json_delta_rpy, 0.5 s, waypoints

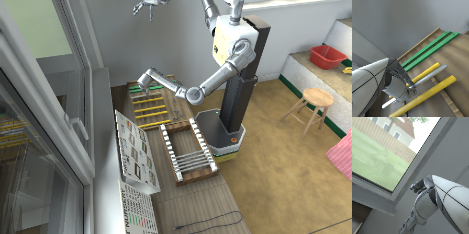R 589 -355 492, 43 0 -90, 89 -15 43, 104, tips 9 -10 133, 25 112 135, 7 113 135, -11 113 131. L 671 -10 64, 1 0 -100, 1 100 0, 0, tips 17 -38 134, 17 -62 135, 7 -47 69, -11 -45 61. Base. Camera 810 1207 1101, -20 -66 -73, -96 28 0

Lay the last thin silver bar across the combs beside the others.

{"right": {"position": {"x": 0.0, "y": 0.7, "z": 0.2}, "thumb": {"thumb_x": 0.0, "thumb_y": 0.2, "thumb_z": 0.1}, "index": {"index_x": 0.0, "index_y": -0.1, "index_z": 0.0}, "middle": {"middle_x": 0.0, "middle_y": -0.1, "middle_z": 0.0}, "ring": {"ring_x": 0.0, "ring_y": -0.1, "ring_z": 0.0}}, "left": {"position": {"x": -21.5, "y": 88.0, "z": 54.6}, "rotation": {"roll": 0.0, "pitch": 0.4, "yaw": 0.0}, "thumb": {"thumb_x": 0.8, "thumb_y": -10.6, "thumb_z": -3.7}, "index": {"index_x": 1.4, "index_y": 10.3, "index_z": -3.4}, "middle": {"middle_x": -0.1, "middle_y": -0.7, "middle_z": -1.1}, "ring": {"ring_x": 0.0, "ring_y": -2.0, "ring_z": -1.0}}, "base": {"forward": 0.1, "left": 0.7, "turn_left": 0.0}}
